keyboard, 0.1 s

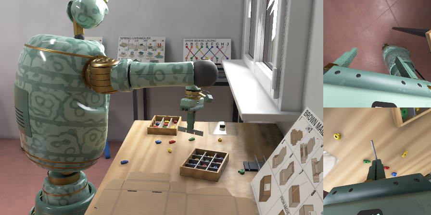R 112 499 1370, -7 99 -11, -57 -13 -81, 2. L -339 442 1812, 0 100 0, 57 0 -82, 110. Base. Camera 574, 0 29 96, 100 1 0

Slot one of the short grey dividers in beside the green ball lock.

R> a15 f1 w21 k1 q5 x2
